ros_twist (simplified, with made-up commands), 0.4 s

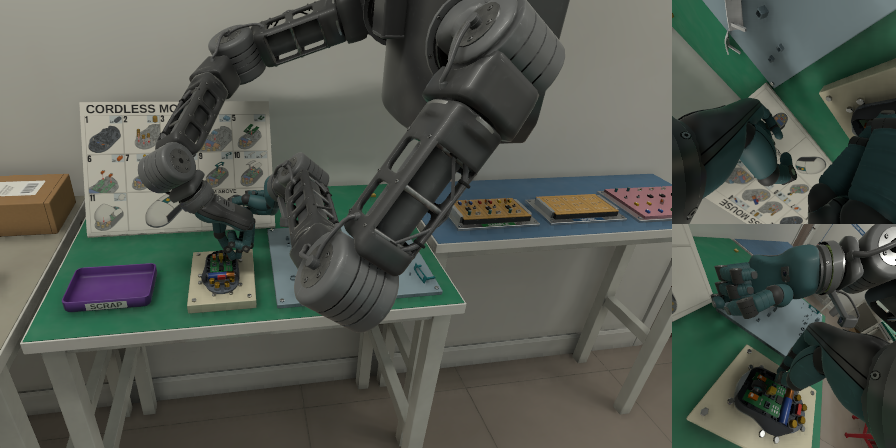R 365 -34 48, 0 1 -100, -100 -1 0, 0, tips 15 40 124, 17 51 126, 6 43 68, -10 41 60. L 366 -156 87, 90 -35 -24, 42 67 61, 14, tips 17 -26 107, 17 -67 108, 6 -43 75, -10 -41 66. Base. Camera 355 782 587, -20 -84 -50, -98 20 5

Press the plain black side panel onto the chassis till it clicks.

right_twist: {linear: {x: 0.000, y: 0.000, z: -0.023}, angular: {x: 0.00, y: 0.00, z: 0.00}}
right_gripper: {position: 0.000}
right_thumb: {thumb_x: -0.001, thumb_y: 0.005, thumb_z: -0.003}
right_index: {index_x: 0.002, index_y: -0.008, index_z: -0.003}
right_middle: {middle_x: 0.000, middle_y: 0.000, middle_z: 0.003}
right_ring: {ring_x: 0.000, ring_y: 0.000, ring_z: 0.000}
left_twist: {linear: {x: 0.000, y: 0.000, z: 0.000}, angular: {x: 0.00, y: 0.00, z: 0.00}}
left_gripper: {position: 0.014}
left_thumb: {thumb_x: 0.000, thumb_y: 0.000, thumb_z: 0.000}
left_index: {index_x: 0.000, index_y: 0.000, index_z: 0.000}
left_middle: {middle_x: 0.000, middle_y: 0.000, middle_z: 0.000}
left_ring: {ring_x: 0.000, ring_y: 0.000, ring_z: 0.000}
cmd_vel: {linear: {x: 0.000, y: 0.000}, angular: {z: 0.000}}
